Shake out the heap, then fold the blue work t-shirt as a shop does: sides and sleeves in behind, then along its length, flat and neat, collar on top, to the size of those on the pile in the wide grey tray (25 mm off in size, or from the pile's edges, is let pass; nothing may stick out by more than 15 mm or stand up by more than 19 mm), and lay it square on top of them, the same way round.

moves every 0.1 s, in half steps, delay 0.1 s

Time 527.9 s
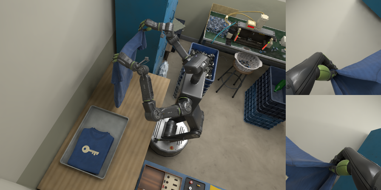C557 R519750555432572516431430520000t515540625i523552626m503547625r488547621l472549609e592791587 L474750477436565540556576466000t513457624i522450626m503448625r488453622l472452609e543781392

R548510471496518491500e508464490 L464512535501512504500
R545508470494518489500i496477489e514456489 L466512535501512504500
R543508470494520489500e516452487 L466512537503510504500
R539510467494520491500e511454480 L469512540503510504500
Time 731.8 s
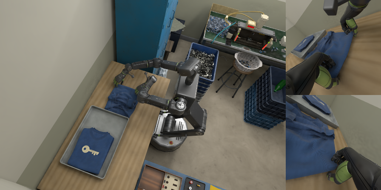C557 R475916539492600494424490436040t515519624i521574626m504575625r487575621l472577610e569866579 L527917522489599504587508548039t515480624i521426625m504426625r487425622l472423609e532848464

L502502498
R502502500i501500500
Rm500499501
R502502498 L500502500
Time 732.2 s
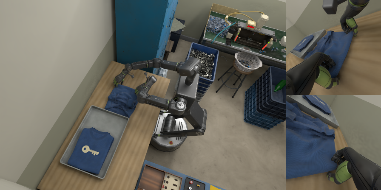C557 R475917540493600494424491436041t515519624i521574625m504575625r487575621l472577610e569866579 L527917522489599504587508548039t515480624i521426625m504426625r487425622l472423609e532848464

Lm500499500
hold
R502502498t500501500m500499500r500496500l500496500 Lt500498500i500501500r500505500l500506500
Rt501506499i499498500m500498499r500494500l500494500 Lt500493499i500503499m500501500r500506500
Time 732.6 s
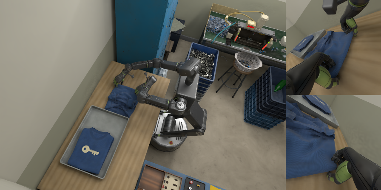C557 R475917539493600494424491436040t515519624i522574625m504573626r487574621l472576610e568866579 L527918522489599504587508548039t515480624i521426625m504426625r487426622l472424609e532848464

R501504496t500504500i499496500m500497499r500497500l500497500 L500502498t500497500i500504500m500504500r500503500l501503500
Rt501509498m500497499r500497500l500496500 L499502496t501492498i500505499m500502500r500503500l501502500
R502502498t501518496i500491499m500494499r500498500 Lt500501500i500499500m500499500r500501500l501500500
Rt502524493i500488497m500493498r500497500l500497500 Lt501493499i500503500m500501500r500503500l500503500
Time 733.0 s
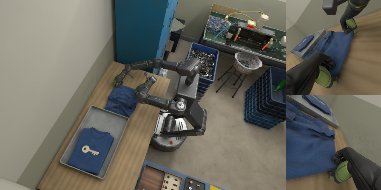C557 R475917539492600494424490436026t516529623i521571625m504570625r487569621l472571610e568866578 L527918522489599504587508548030t515474623i521429625m504429624r487430622l473429609e532848464

Rt502521494i500487497m500492499r500497500l500497500 L502502500t501486497i500507499m500503500
R502504500t501511496m500494499r500496500l500496500 Lt502475492i500513497m500506499
R502504498t500504499i500492499r500495500l500495500 L500502498t502474490i500516496m500508498r500503500l500502500
Rt500502500i500493499m500496500l500496500 Lt502483493m500508498r500504500l500503500
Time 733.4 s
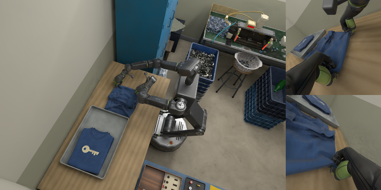C557 R475917539492600494424490436008t517542620i521565624m504564624r487564621l472566610e568866578 L526918522489599504587508548005t517455618i521437624m504433624r487433622l473431609e532849464

Rt500504499i500493499m500496500r500497500l500497500 Lt501490496r500504500l500504500
R502504498t500505499i500493499r500497500l500497500 L502502500t500492497i499510497m500506499r500504500l500504500
Rt501509497i499491498m500496499 Lt501490496i499511497r500504500l500503500
R502504498t501510497m500495499r500498500l501498500 L502502498m500505499r500504500l500503500
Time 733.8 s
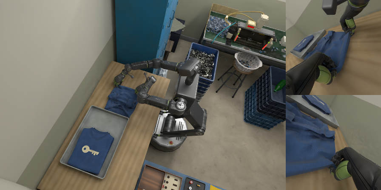C557 R475917539492600494424490436007t516540621i521563625m504561624r487560621l472562610e568866578 L526918522489599504587508548002t517454619i521438624m504437623r487436622l472436609e531848464

Rt501515494i499489496m500494498r500498500l501498500 L500502498t501487495i500512497m500506499r500504499
R502504500t502517493i500487496m500494498r500498500 Lt501485493i500514495m501507498l500502500
R500504500t502519491i500485495m501493497r500498500l500498500 Lt501484492i499515495m501507498r500504499l500502500
Rt503521490i500484494m501492497 Lt502483492i499515495m501508498r500504500l500502500
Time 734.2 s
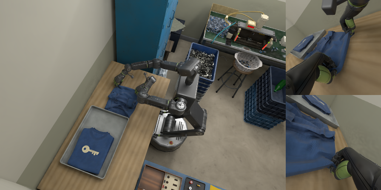C557 R474917538492600494424490436005t516542621i521562625m504560624r487558621l473560610e568866577 L526918522489599504587508548001t517454620i521439624m504438624r487439622l472438609e531848463

R502504498i499484494r500499500 L500502498
Rt503522489i499483494m500492497r500499500l500499500 Lt502482491i499516494l500501500
R502504498r500499500 Lt502481490i499517494m500508497r500503499l500502500
R502502498m500492497r500499500 L500504498
Rm500491497r500499500l500499500 Lm500508497
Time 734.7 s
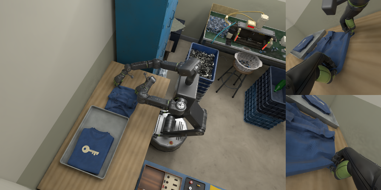C557 R474917538492600494424490436004t516542621i521562625m504559624r487557621l473559610e567866577 L525918521489599504587508548000t517454620i521439625m504439624r487441622l472441609e531848463

R502504498i499483494 L502502498t502480490m500508497r501503500l500501500
Rt503523489r500499500 Lm500508497
Ri499482494l500499500
R502502498m501491497r500499500 Lt502479489i499518493m501509496r500503499l500501500
Rt503524488r500499500l500499500
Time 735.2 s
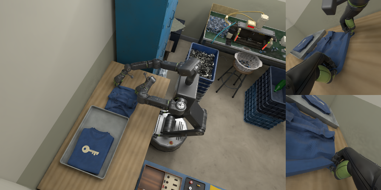C557 R474916538493600494424491436003t516542622i522561625m504558625r487555621l472557610e567866577 L525917521489599504587508548000t517454620i521439625m504440625r487443622l472443609e531848463

Ri498482493m501490496r500498500l500498500
Rt503525488i498481493 Lm500509497
hold
hold
Rm500490496
Rt503526487r500499500
Rl500499500 Ll500501500
Ri498480492
Rm501490495
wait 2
R501492496 L501490496
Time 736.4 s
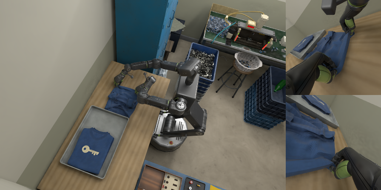C557 R474916538493600494424491436003t515542622i520561626m503558625r487553621l472554610e567866576 L525917521489599504587508548000t517454621i521440625m504440625r487443622l472444609e531848463

R499478494500500500500 L501476494
R499468494m501490496 L501468492r500502500
R499464492498500502500 L501462492498500500500m501509496r500502500
R499458492 L500458490t502479489i499519493
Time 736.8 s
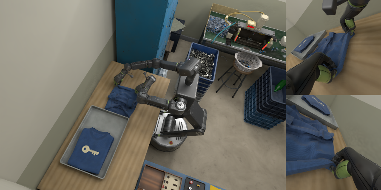C557 R473912537493600494424491436002t515542622i520561626m503558625r487553621l472554610e567864577 L525913520489599504587507548000t517454621i521439625m504440625r487444622l472444609e530845461

R498452490m501489495 L500454488
R498450490498502502500r500499500 L498452488500502500500m500509496e497464482
R498452488 L496452489t502478489e498450486
R498450490 L498452490500504500500m500510496e500446488
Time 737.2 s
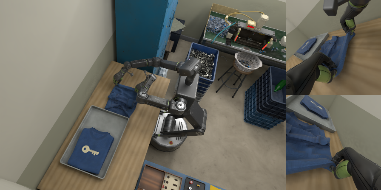C557 R473903535491599493424489436002t515542622i520561626m504558626r487552621l472554610e566860578 L524903518489599503588508547000t517454621i521440626m504441625r487445622l472444609e530837458

R496448491498500502500 L498452488l501501500e502452487
R498454490 L500454488500502500500t502478488i499520492r500502500e501462486
R499456492498502502500 L500456488t502477488e501466484
R499470494 L501470492e503474491
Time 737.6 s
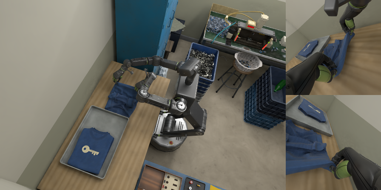C557 R472893533490599492424487436002t516542622i520561626m504558626r487552621l472554610e565855578 L523893516489599504589508545000t517454621i520439626m504441625r487446622l473445609e530828455

R502488498
L502498500l500501500
hold
hold
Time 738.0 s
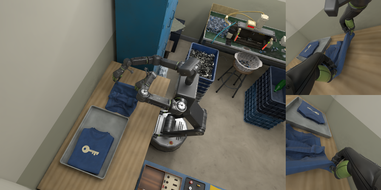C557 R472890533490599492424487437002t515542622i520561626m504558626r487552621l472554610e565854578 L523891515489599504589508545000t517453621i519439626m504441626r487446622l473445609e530826455

hold
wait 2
R502474498498502502500 L499474496500502500500e503478491
R501448496496502503500 L499448492498504500500e510446488
R501434494497502505500 L498436490498504500500e513440483
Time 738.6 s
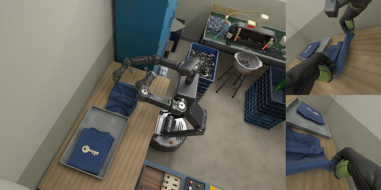C557 R471886533488599490423485438002t515542622i520561626m504558626r487552621l472554610e565852579 L523886515489599503589509544000t517453621i519439626m504441626r487446622l473446609e531821454

R503436491497502505500 L500440490498504500500e511454482
R501438494497504505500 L498440488498504500500e515450481
R501438494 L496438489498504500500e519444482
R501440494498502502500 L498440490498504500500e517456481
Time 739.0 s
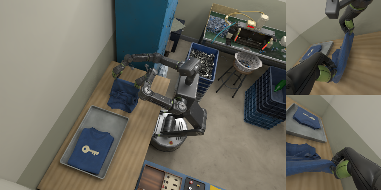C557 R471873531485598489422482440002t515542622i520561626m504558626r487552621l472554610e565847579 L522873513489599502591509541000t517453621i519439626m504441626r487446622l473446609e535809450

R501438494497502505500 L498438490498504500500
R503440493497504505500 L498440490498504500500e515466481
R501438496497504505500 L498440490498504500500e525452483
R502438498497504505500 L499440492498504500500e526456485
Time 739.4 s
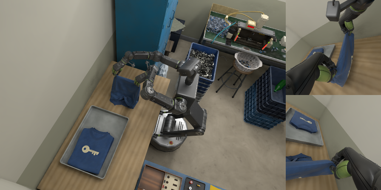C557 R471860530482597487422478442002t515542622i520561626m504558626r487552621l472554610e564841579 L521860511488599501592510538000t517453621i519439626m504441625r487446622l473446609e539800446

R504440499497504505500t504526487 L501440494498504500500e518470489
R504440499497504505500 L501440494498502500500e514476489
R504440499497504505500 L499440494496502501500e523466492
R504440499497504505500l500499500 L501442494e531460492
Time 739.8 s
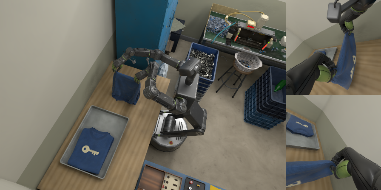C557 R471847530478597485421474445002t515543622i520561626m504558626r487552621l472554610e565835579 L520848510488599500593511536000t517453621i519439626m504441625r487446622l473446609e544793443

R504440499497504507500 L503442493498502500500e527468491
R506442499497504505500i500479492 L503442493498504502500e519478493
R504440501497504505500 L501440494498504502500e525472493
R502442502497504505500 L499440494496502501500e534466496
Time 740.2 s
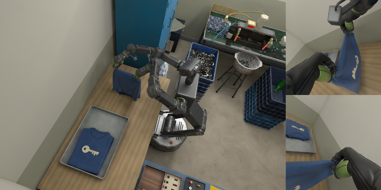C557 R471835530474595484420470448002t516543622i522561626m504558626r487552621l472553610e565829578 L520835509487599499593512534000t517453621i519439626m504441625r487446622l473446609e550786441

R504440499497504507500m501488495 L501440494496502501500e530472497
R506440499497504507500 L503440493498502500500e520482496
R504440499497504505500r500499500 L501440494498502500500e514486498
R504440499495504505500 L499440494498502500500e514488499
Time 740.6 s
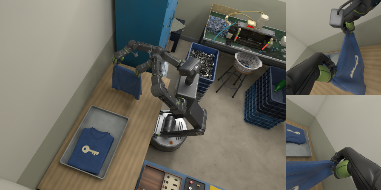C557 R472824531471594482420466451002t516542622i523560626m504558626r487552621l472553610e565825577 L520824507487599497594513533000t517453621i519439626m504441625r487446622l473446609e554782440

R504444499497504505500t503527487 L501446494498504500500e514490499
R504466501 L503466495
R504484499 L502486498
Ri497479491l500499500
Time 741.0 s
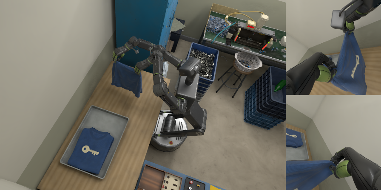C557 R472815531468593481420463453002t516543622i523561626m504558627r487551621l472553610e566819575 L519815507487599496594513531000t517453621i519439626m504441625r487447622l473446609e557780440

Rt503527486i497478491m500487494
hold
Rm501487494
Rr500499500 L506496497
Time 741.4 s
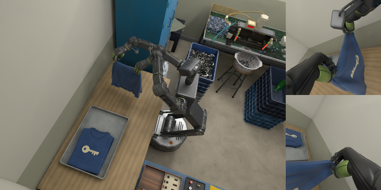C557 R472815531468593481420463453002t517543622i524561626m503558627r487551621l472552610e566819575 L519816507487599496594513531000t517453621i519439626m504441625r487447622l473446609e557780440

L506496499
hold
hold
hold
hold
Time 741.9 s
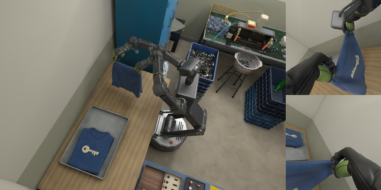C557 R472815531468593481420463453002t517543622i525561626m504558627r487550621l472552610e566819575 L519815507487599496594513531000t517453621i519439626m504441625r487447622l473446609e557780440

hold
hold
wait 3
R506492497 L502492498
R508488497 L500488498
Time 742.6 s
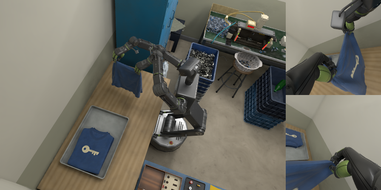C557 R472815531468593481420463453002t517543622i525561626m504558627r487550621l472552610e566819575 L519815507487599496594513531000t517453621i519439626m504441625r487447622l473446609e557779440

R506488497 L500490500
L502494500
hold
hold
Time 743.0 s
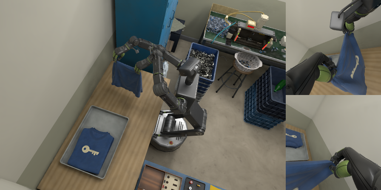C557 R472813530468593481420463453002t517543622i525561626m504558627r487550621l472552610e566818574 L519814507487599496594513531000t517453621i519439626m504441625r487447622l473446609e557779441

R504498499 B501502500
B503507502
B507516505
R499498492500500500500 B512527508
B516537510
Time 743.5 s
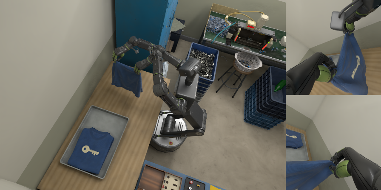C557 R470813527468593480420462452002t517543622i525561626m504558627r487550621l472552610e560818568 L517814503487599495594514531000t517453621i519439626m504441625r487447622l473446609e553779434

B519544512
R499498494 B522551514
Li501521492 B524556515
B526559516
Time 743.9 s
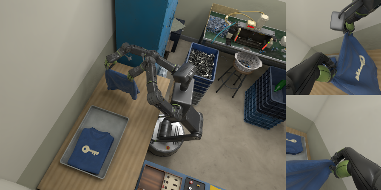C557 R454813502469593480422463449002t517543622i525561626m504558627r487550621l472552610e543818546 L501814480487599495593513535000t517453621i519439626m504441625r487447622l473446609e541779412

B526561517
Lm500510496r500501499 B526562518
B525559517
Lt500476487 B525557516
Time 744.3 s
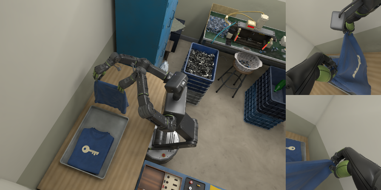C557 R436813470470593478425463445002t517543622i525561626m504558627r487550621l472552610e522818519 L484814451488599495591513540000t519454621i524440626m504443625r487447622l473446609e528779385

Lr500501500l500501500 B523552514
B520546513
Li496521492 B517539511
B513530508
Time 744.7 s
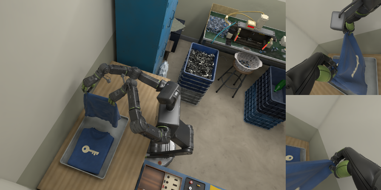C557 R421813442471593477427463442002t517543622i525561626m504558627r487550621l472552610e507818498 L471814425488599495589513544000t519453622i524440626m503444625r487448621l473446609e518779364

Lt501476487 B509521506
Lt502475487m502509496 B505511503
Li499522491r500501500
Ll500501500
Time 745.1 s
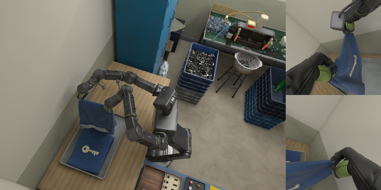C557 R417813432472593477428463441002t518543622i525561626m504558627r487550621l472552610e503818492 L467814416488599494588513545000t517453622i520440626m503444625r487448621l473447609e515779358

hold
hold
hold
hold
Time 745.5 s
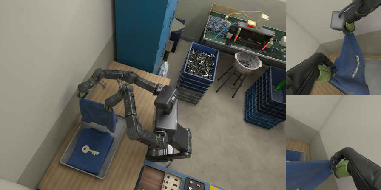C557 R418813434471593476428463441002t517543622i525561626m504558627r487550621l472552610e503818491 L467814418488599494588514545000t517453622i516439626m504445625r487449621l473448609e515779358

hold
hold
hold
hold
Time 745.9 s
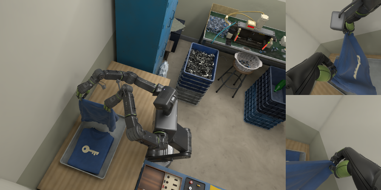C557 R417813433471593476428463441002t517543622i525561626m504558627r487550621l472552610e503818491 L467814417488599494588513545000t517453622i517439626m504445625r487449621l473448609e515779358

hold
hold
hold
hold
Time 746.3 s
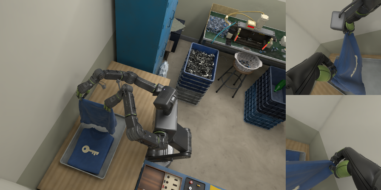C557 R417813433471593476428463441002t517543622i525561626m504558627r487550621l472552610e503818491 L467814417488599494588513545000t517453622i517439626m504444625r487449621l473448609e515779358

hold
hold
hold
hold
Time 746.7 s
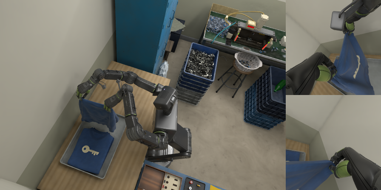C557 R417813433471593476428463441002t517543622i525561626m504558627r487550621l472552610e503818491 L467814417488599494588513545000t517453622i517439626m504444625r487449621l473448609e515779358

hold
hold
hold
hold
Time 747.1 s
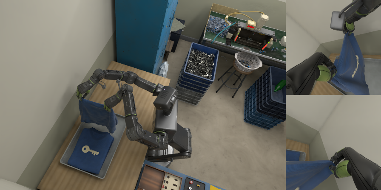C557 R417813433471593476428463441002t517543622i525561626m504558627r487550621l472552610e503818491 L467814417488599494588513545000t517453622i517439626m504444625r487449621l473448609e515779358

hold
hold
hold
hold
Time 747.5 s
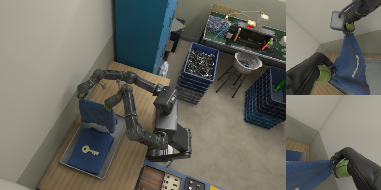C557 R417813433471593476428463441002t517543622i525561626m504558627r487550621l472552610e503818491 L467814417488599494588513545000t517453622i517439626m504444625r487449621l473448609e515779358

hold
hold
hold
hold
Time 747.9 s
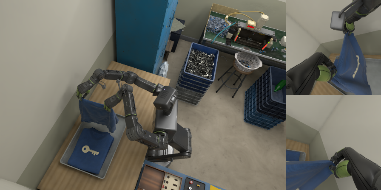C557 R417813433471593476428463441002t517543622i525561626m504558627r487550621l472552610e503818491 L467814417488599494588513545000t517453622i517439626m504444625r487449621l473448609e515779358

hold
hold
hold
hold
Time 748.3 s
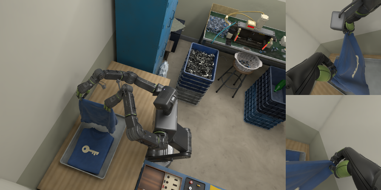C557 R417813433471593476428463441002t517543622i525561626m504558627r487550621l472552610e503818491 L467814417488599494588513545000t517453622i517439626m504444625r487449621l473448609e515779358

hold
hold
hold
hold
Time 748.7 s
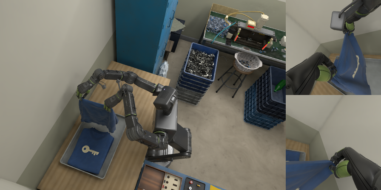C557 R417813433471593476428463441002t517543622i525561626m504558627r487550621l472552610e503818491 L467814417488599494588513545000t517453622i517439626m504444625r487449621l473448609e515779358

hold
hold
hold
hold
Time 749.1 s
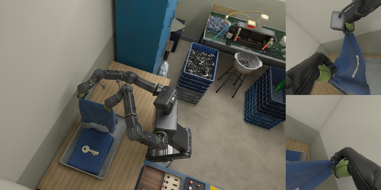C557 R417813433471593476428463441002t518543622i525561626m504558627r487550621l472552610e503818491 L467814417488599494588513545000t517453622i517439626m504444625r487449621l473448609e515779358

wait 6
R502516489 L500518490
R501536482 L501536482e499502482
R500546478 L498544478500498502500e507496481
R500544478 L498542478e503500483
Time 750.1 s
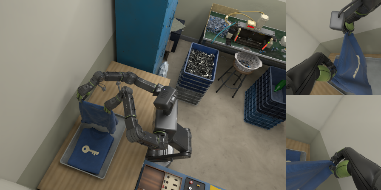C557 R417820430471593476428463441002t517543622i525561626m504558627r487550621l472552610e502822493 L466821414487599494588514545000t517453622i517439626m504444625r487449621l473448609e516779354

R502542477 L500542478498498500500
R502542479 L500544478498498500500
R500544480 L500544478
R498542478 L498540478500498502500
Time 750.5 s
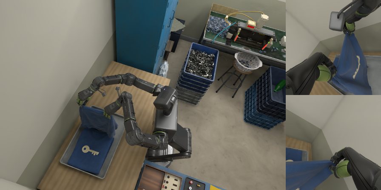C557 R417830426471593476428463441002t517543622i525561626m504558627r487550621l472552610e501828493 L466830410487599493587515546000t517453622i517439626m504444625r487449621l473448609e514782350

R497528470 L495528472
R494514465498500502500 L494514467
R491508463 L491510461498500500500
R491510461 L491510461
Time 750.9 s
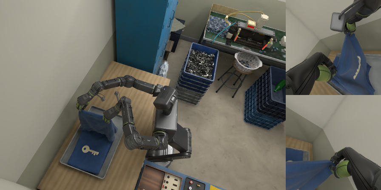C557 R415835419471592476428462442002t517543622i525561626m504558627r487550621l472552610e499831489 L464835403486599493587516547000t517453622i517439626m504444625r487449621l473448609e513784344

R491508463 L491510463e505508469
R491508463 L489508463500500502500e507508468
R491508463498500502500 L491508463e505510469
R491510463 L491508463
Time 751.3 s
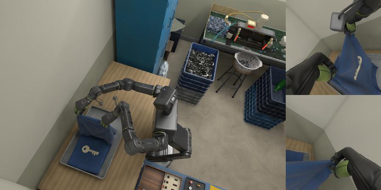C557 R413837411471592476428462441002t517543622i525561626m504558627r487550621l472552610e498831483 L462838395485599493587516547000t517453622i517439626m504444625r487449621l473448609e514785339

R492510465 L491508463498500500500
R492510465e497490460 L492512465
R492516469e501488469 L490518469498500502500
R493524473498500502500e500496478 L493524471
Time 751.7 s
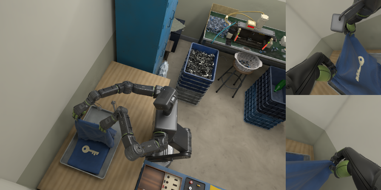C557 R410841402470592475429461442002t518543622i525561626m504558627r487550621l472552610e498829474 L459841386485599492587517546000t517453622i517439626m504444625r487449621l473448609e515789330

R493528475e500500478 L493528473e491526473
R493528475e499500474 L493528475e490528475
R493528475e501502469 L493528475498500502500
R495528474498500502500e499504472 L493528475
